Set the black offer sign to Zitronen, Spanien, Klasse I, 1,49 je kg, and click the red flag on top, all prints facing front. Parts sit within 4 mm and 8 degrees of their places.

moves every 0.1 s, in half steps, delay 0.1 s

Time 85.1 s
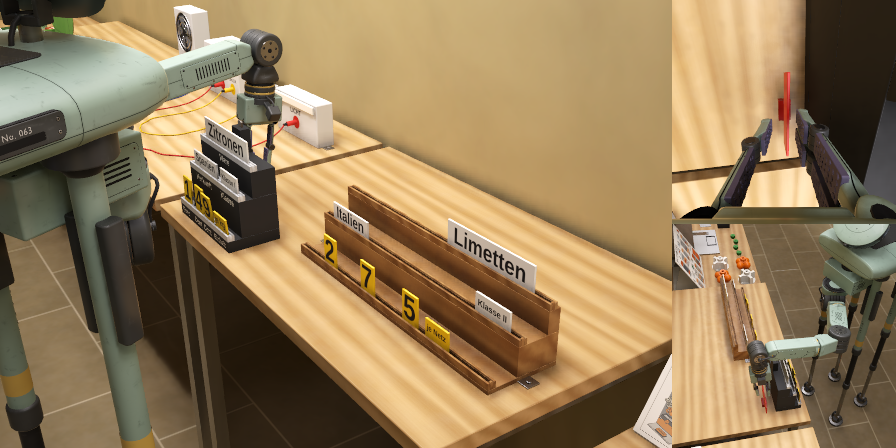C525 R452656666490599495412489453030e390608611

hold
hold
R500508500
R501518498
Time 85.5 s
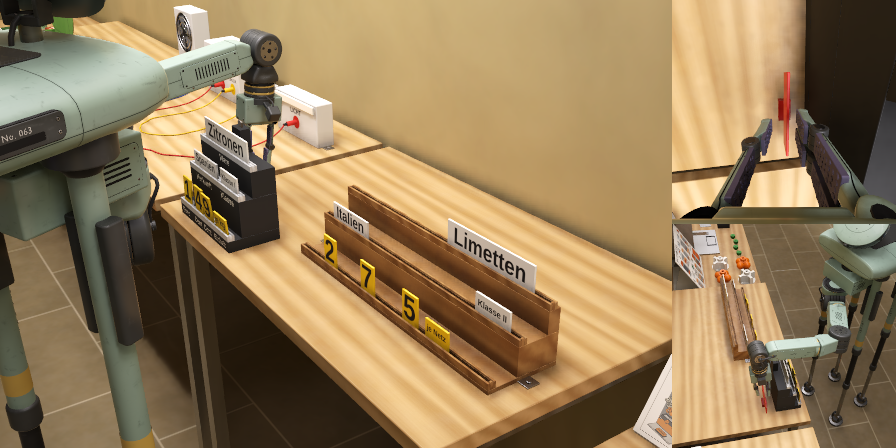C525 R452657666490599495412489453030e390608611

R499532498
R496542499
R494544498
R494536498
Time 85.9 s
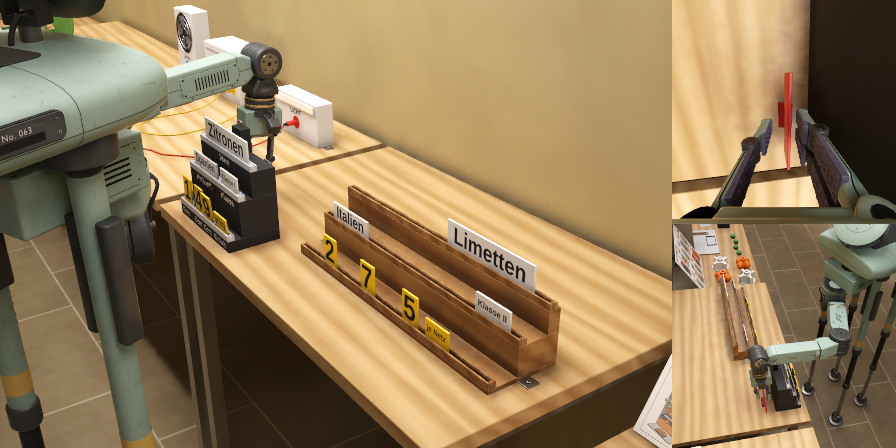C525 R451664666490599495412489453030e388612611

R497528497
R499518498500500500470
R500510500
R500504500
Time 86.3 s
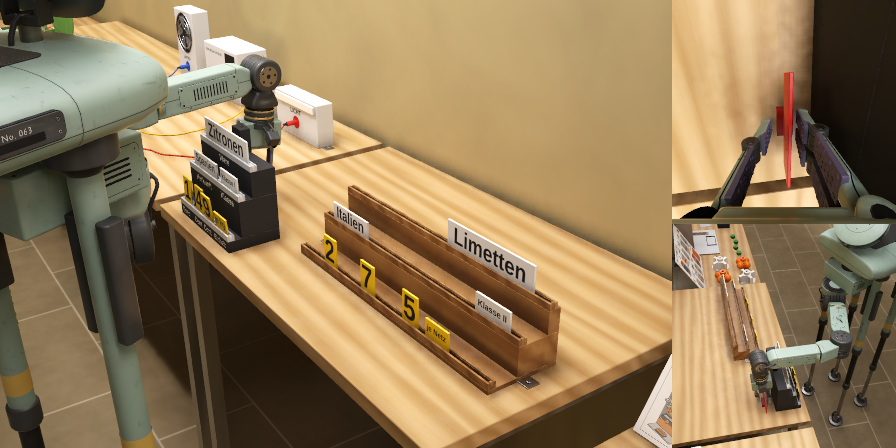C525 R451670665490599495412489453029e387615611

R500502500
hold
hold
hold
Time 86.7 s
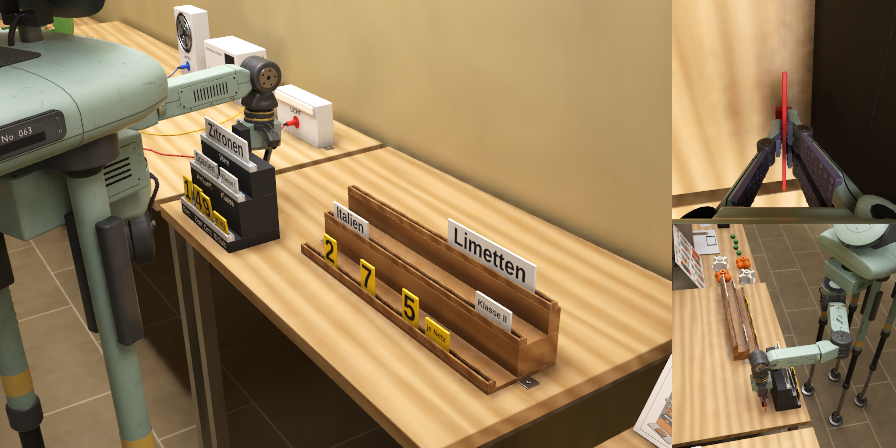C525 R451670665490599495412489453004e387615611

hold
hold
R502492501
R502480501
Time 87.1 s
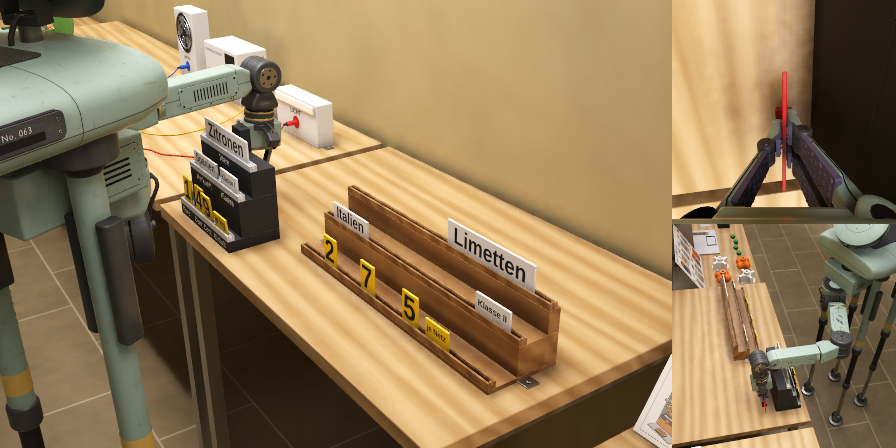C525 R451670665490599495412489453003e387615611

R503466503
R505454504
R507440504
R508426502
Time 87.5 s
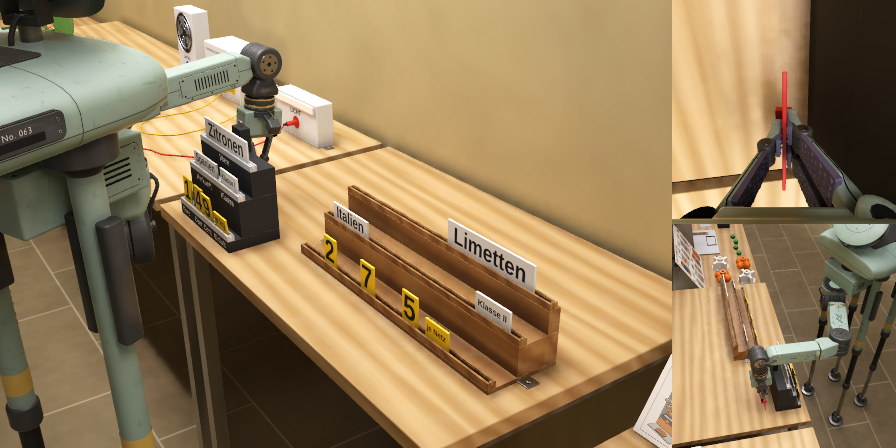C525 R451661666490599495412489453003e388612611

R506416500501500498500
R505410497503498497500
R502408492503498497500
R500406487504498495500
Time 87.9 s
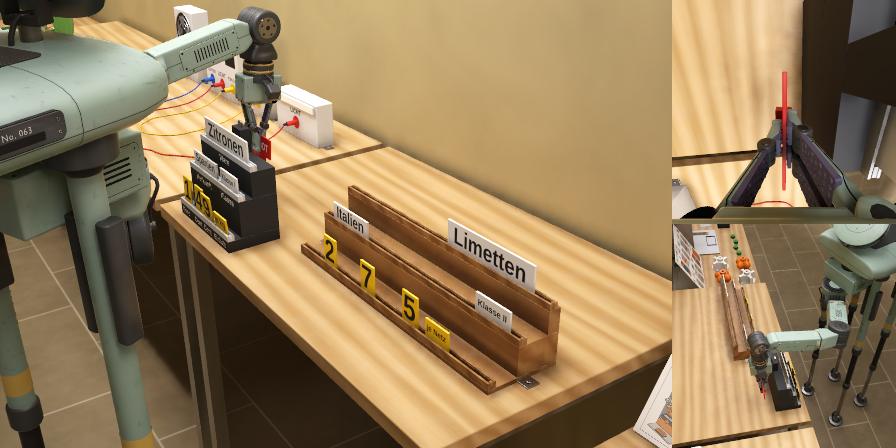C525 R453642666492600496412491452003e392603610

R499408483504496493500
R494412477505494491500
R493414467502496492500
R488420457502498494500
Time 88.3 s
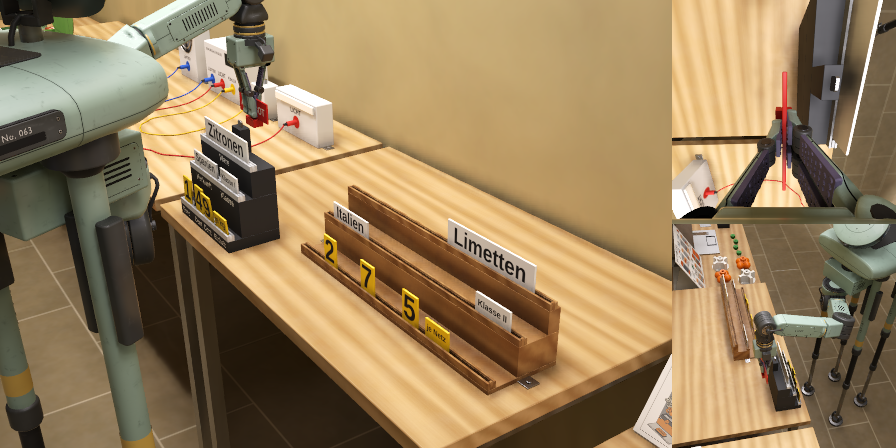C525 R452622661498600500414498450003e390593606

R486436448
R481460444
R482484449
R486498456
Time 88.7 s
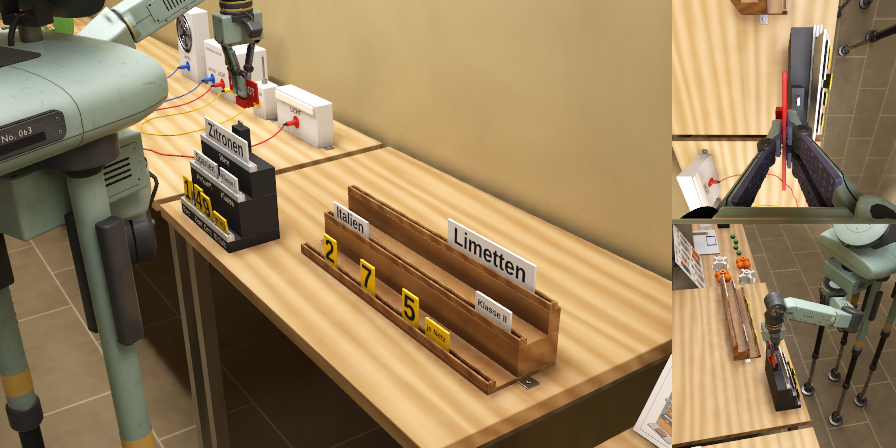C525 R449610650500600501414500449003e384587601

R492506470
R497508482
R498506491
hold
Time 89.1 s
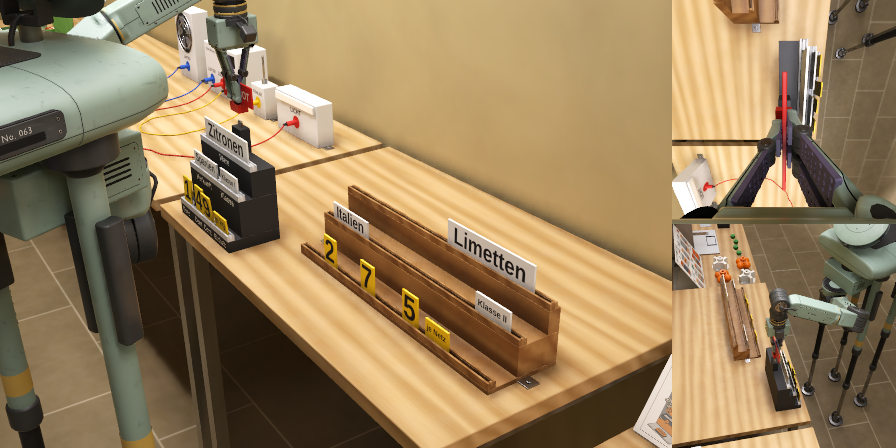C525 R447611644500600500414500449003e378587599

hold
R500508500
R500516500
R499522502498498501500
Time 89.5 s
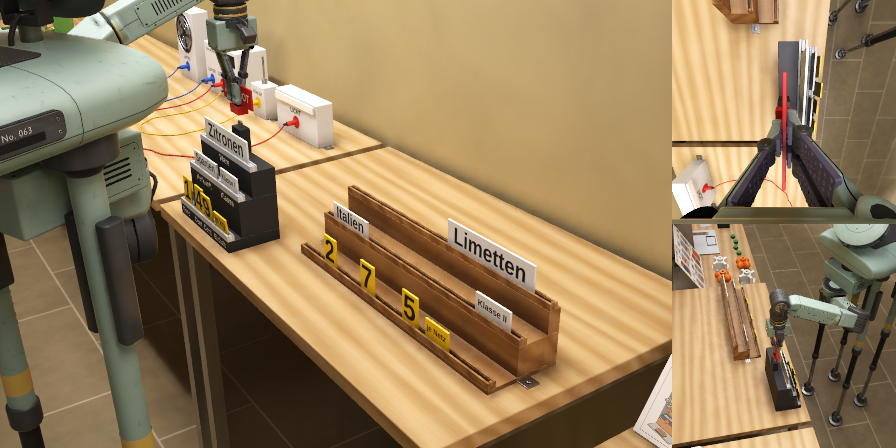C525 R447612644500600500414500449003e378587599

R500522500
R500518500500500500500
R498516499
R500514500
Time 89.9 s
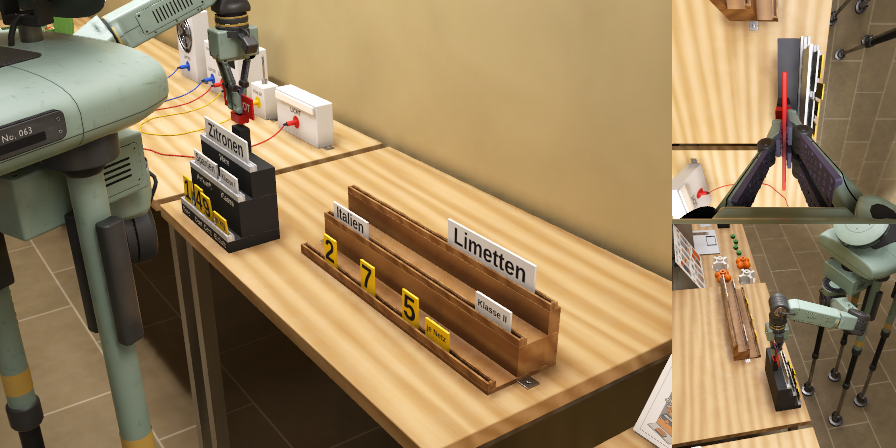C525 R447617644499600499414499449003e377590599

R500514500
R500514500
R500514500
R500520500
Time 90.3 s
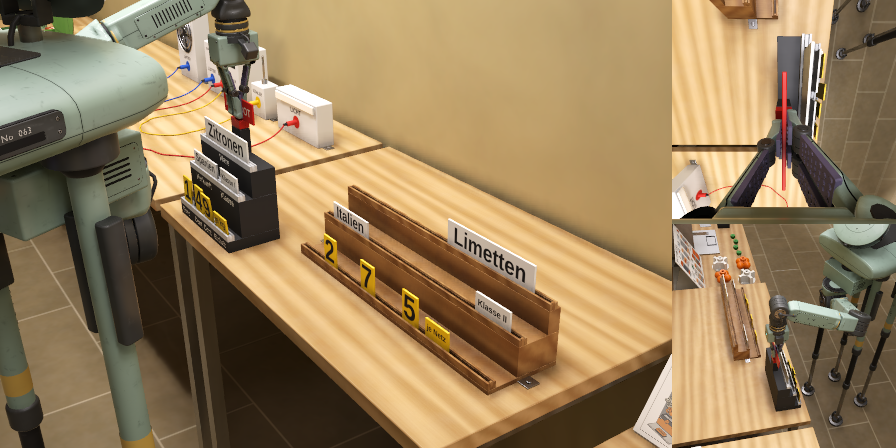C525 R447619644500600500414500449003e376590600

R499524502
R499528502
R500528500
R500530500
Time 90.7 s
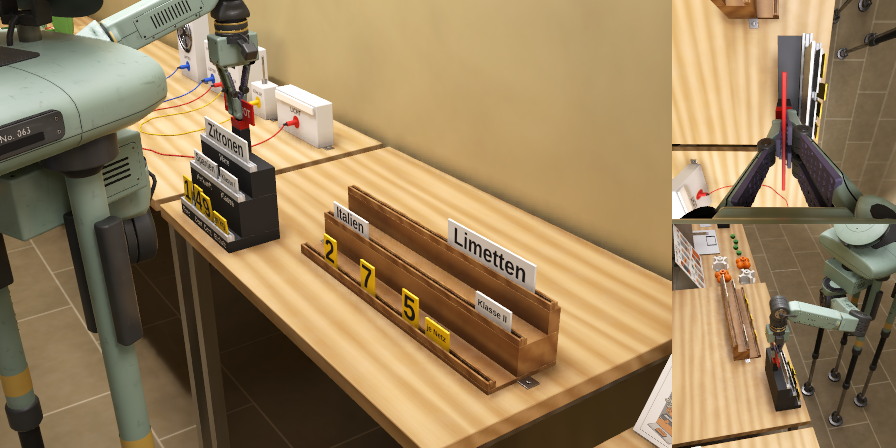C525 R447619644500600500414500449003e376591600

hold
hold
R500518500
R500508500
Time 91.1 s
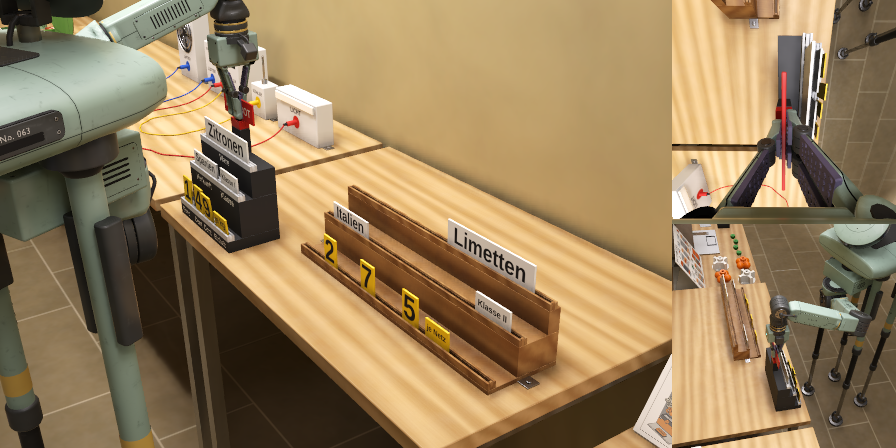C525 R447619644500600500414500449003e376591600

R500502500
R500498500
hold
R500496500
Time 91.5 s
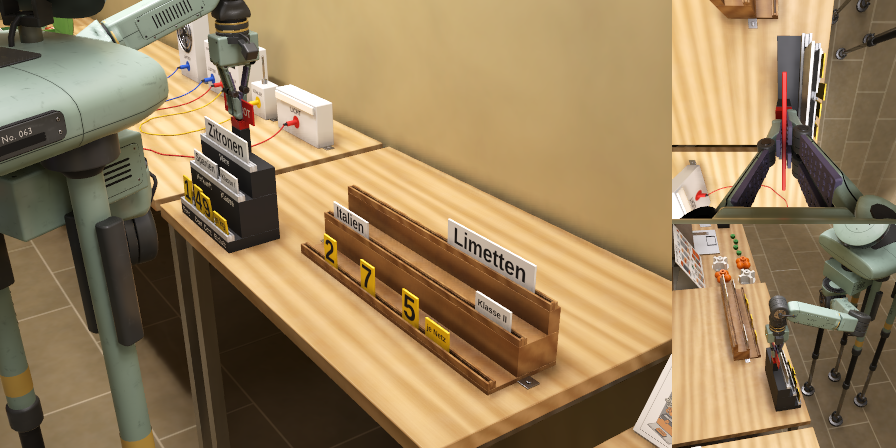C525 R447619644499600500414499449003e376591600

hold
hold
R500498500500500500510
hold
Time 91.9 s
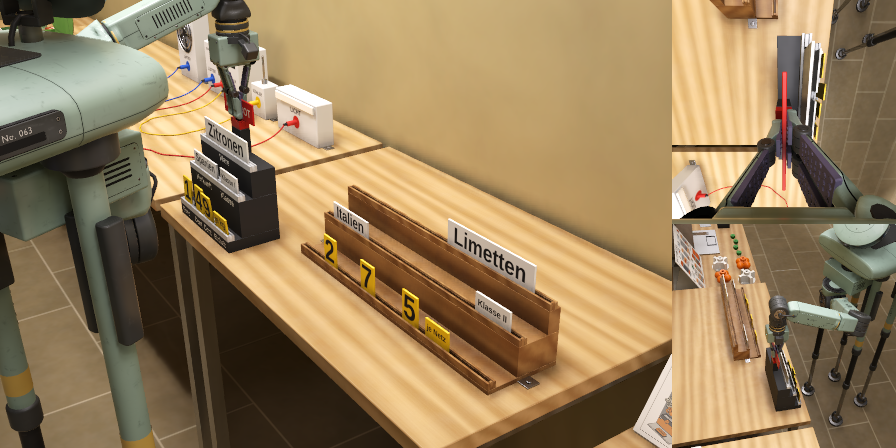C525 R447619644499600500414499449003e376591600

R500500500
hold
hold
hold
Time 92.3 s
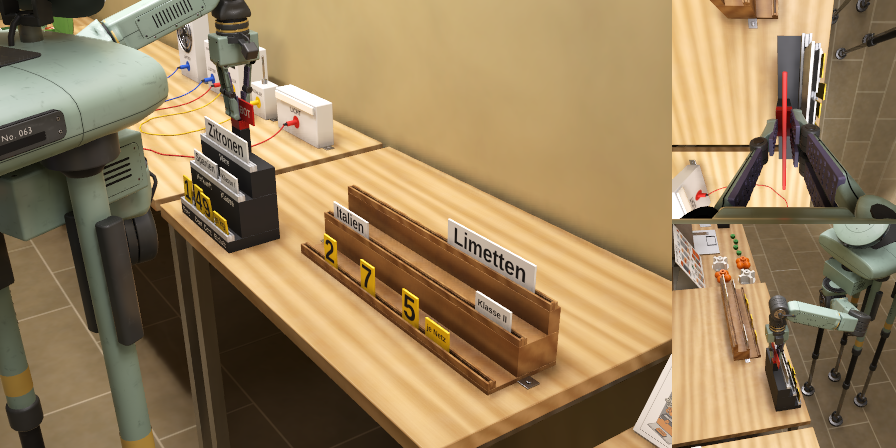C525 R447619644499600500414499449016e376591600

hold
hold
R500492500
R500482500
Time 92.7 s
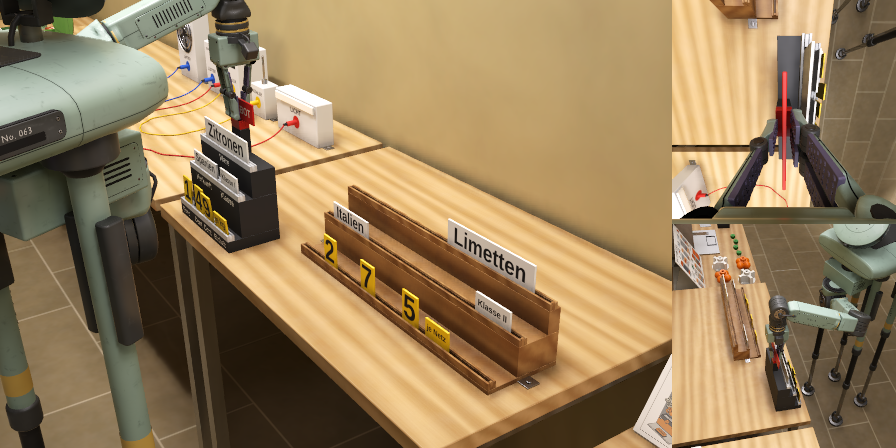C525 R447618644499600500414499449016e376590600

R500472500
R500464500
R501456498
R501454496500500500524
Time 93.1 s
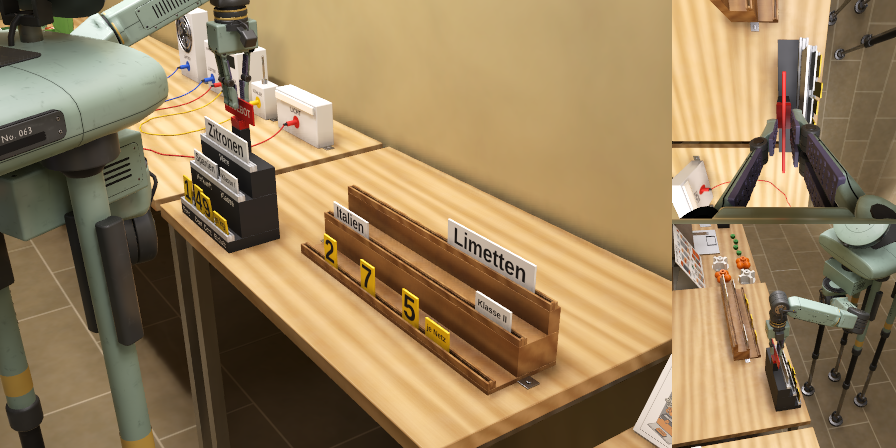C525 R447612644499600500414499449016e378588599

R507468483
R517484465e499482489
R524494447
R530498434
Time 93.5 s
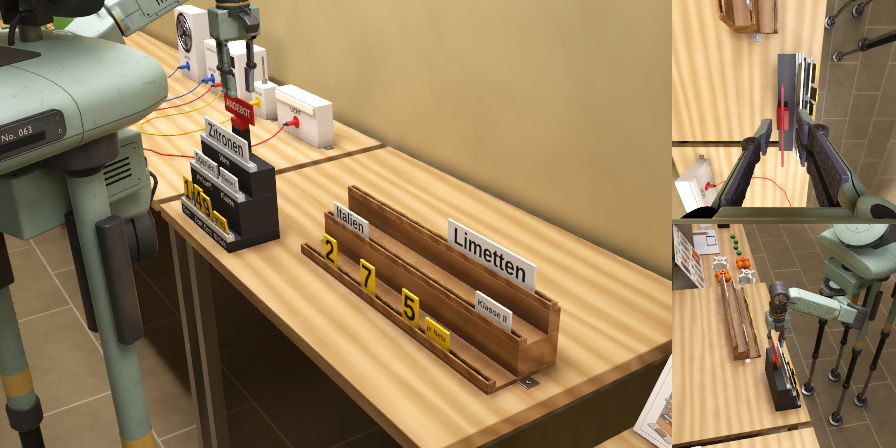C525 R450606636499600500414499449039e379583597

R537500419
R543500406
R543500406
R538500415
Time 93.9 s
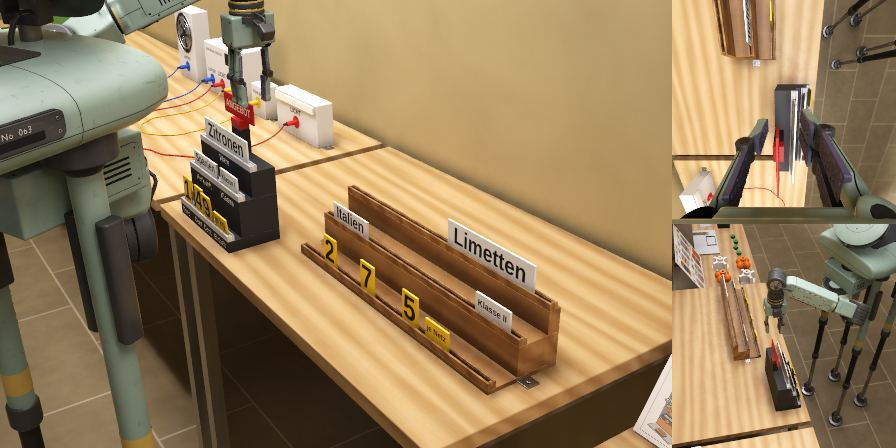C525 R458606620499600500414499449040e379581595

R532500428
R526500443e516508511
R519500458e516514515
R514500473
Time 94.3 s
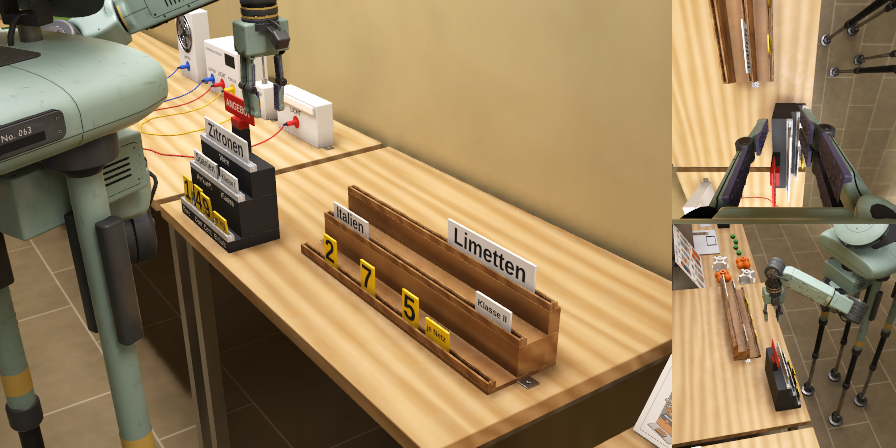C525 R464606605499600500414499449040e382579595

R507500485
hold
hold
hold
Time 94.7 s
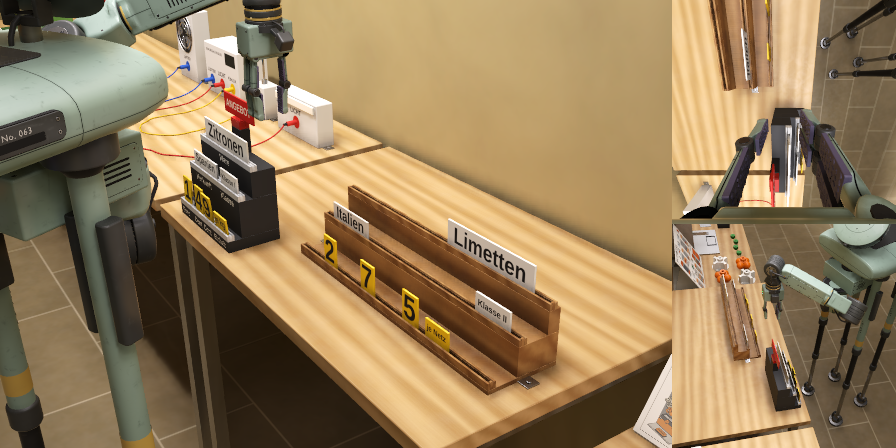C525 R466606602499600500414499448040e383579596

hold
hold
hold
hold
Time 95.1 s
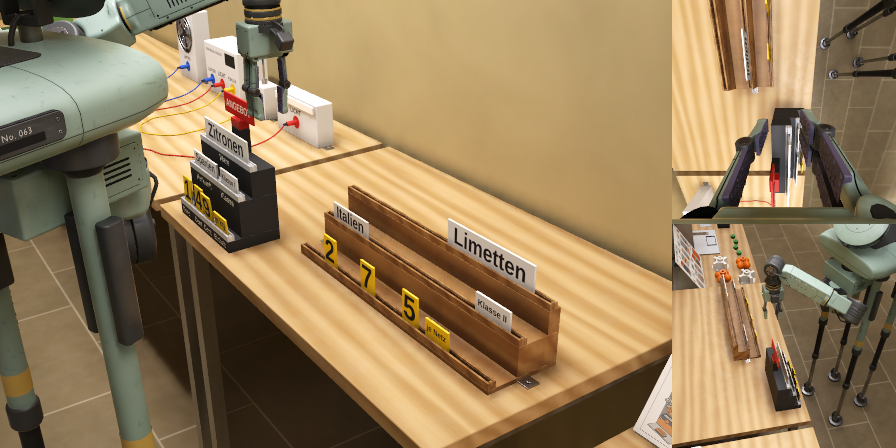C525 R466606602499600500414499449040e383579596

hold
hold
hold
hold
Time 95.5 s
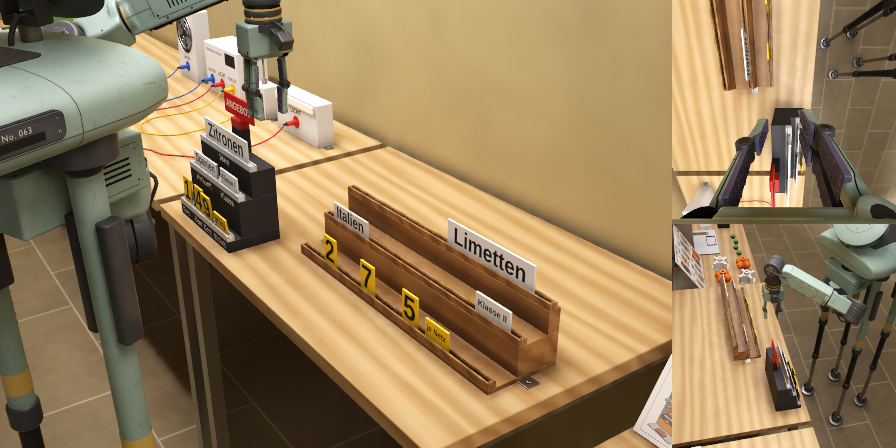C525 R466606602499600500414499449040e383579596

done
